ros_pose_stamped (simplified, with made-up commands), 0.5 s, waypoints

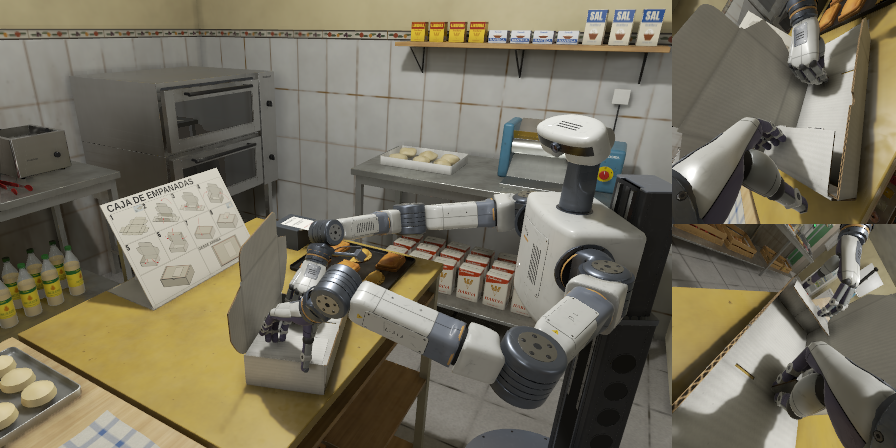R 687 76 897, 23 7 -97, 14 98 10, 0, tips 10 31 124, 21 44 123, 7 44 124, -12 44 120, -27 49 109. L 692 297 970, 22 5 -97, -60 79 -9, 85, tips 15 8 124, 21 -91 125, 4 -93 125, -13 -93 122, -28 -97 106. Base. Camera 574 1088 1568, 3 -92 -38, -100 -4 1
right_pose: {position: {x: 0.6869, y: 0.0758, z: 0.8974}, orientation: {x: 0.075, y: 0.990, z: 0.043, w: 0.115}}
right_gripper: {position: 0.0000}
right_thumb: {thumb_x: 0.0102, thumb_y: 0.0313, thumb_z: 0.1240}
right_index: {index_x: 0.0213, index_y: 0.0441, index_z: 0.1235}
right_middle: {middle_x: 0.0068, middle_y: 0.0436, middle_z: 0.1237}
right_ring: {ring_x: -0.0117, ring_y: 0.0441, ring_z: 0.1200}
right_little: {little_x: -0.0270, little_y: 0.0486, little_z: 0.1089}
left_pose: {position: {x: 0.6920, y: 0.2974, z: 0.9703}, orientation: {x: -0.320, y: 0.941, z: -0.010, w: 0.113}}
left_gripper: {position: 0.0849}
left_thumb: {thumb_x: 0.0145, thumb_y: 0.0080, thumb_z: 0.1243}
left_index: {index_x: 0.0210, index_y: -0.0912, index_z: 0.1253}
left_middle: {middle_x: 0.0043, middle_y: -0.0927, middle_z: 0.1254}
left_ring: {ring_x: -0.0126, ring_y: -0.0929, ring_z: 0.1217}
left_little: {little_x: -0.0277, little_y: -0.0968, little_z: 0.1062}
base: {forward: 0.0000, left: 0.0000, turn_left: 0.000}

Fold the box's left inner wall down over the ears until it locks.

right_pose: {position: {x: 0.6867, y: 0.0772, z: 0.8824}, orientation: {x: 0.070, y: 0.991, z: 0.044, w: 0.108}}
right_thumb: {thumb_x: 0.0185, thumb_y: 0.0625, thumb_z: 0.1118}
right_index: {index_x: 0.0186, index_y: 0.0324, index_z: 0.1173}
right_middle: {middle_x: 0.0052, middle_y: 0.0389, middle_z: 0.1206}
right_ring: {ring_x: -0.0117, ring_y: 0.0438, ring_z: 0.1199}
right_little: {little_x: -0.0270, little_y: 0.0485, little_z: 0.1089}
left_pose: {position: {x: 0.7287, y: 0.3013, z: 0.9620}, orientation: {x: -0.024, y: 0.957, z: -0.091, w: 0.273}}
left_gripper: {position: 0.0764}
left_thumb: {thumb_x: 0.0146, thumb_y: 0.0079, thumb_z: 0.1246}
left_index: {index_x: 0.0210, index_y: -0.0817, index_z: 0.1252}
left_middle: {middle_x: 0.0041, middle_y: -0.0831, middle_z: 0.1253}
left_ring: {ring_x: -0.0126, ring_y: -0.0833, ring_z: 0.1217}
left_little: {little_x: -0.0276, little_y: -0.0831, little_z: 0.1091}
